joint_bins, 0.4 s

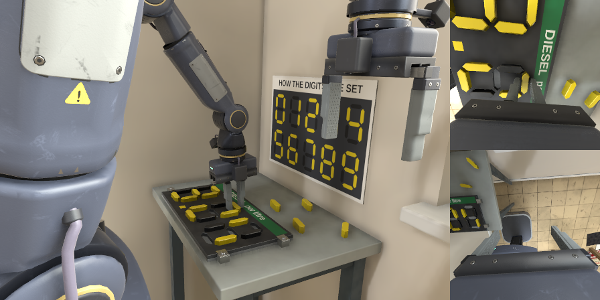R joints -24 14 -5 91 -18 83 22, 422 -170 277, 0 0 -100, 0 -100 0, 110. L joints -17 37 -28 107 -5 33 87, 461 238 22, 7 -1 -100, 100 -2 7, 22. Torso joints 536. Base. Camera 102 -439 360, 42 87 -25, 90 -44 0

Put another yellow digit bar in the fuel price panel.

128 128 128 128 128 128 128 255 123 122 126 126 127 137 129 51 128 128 128 128
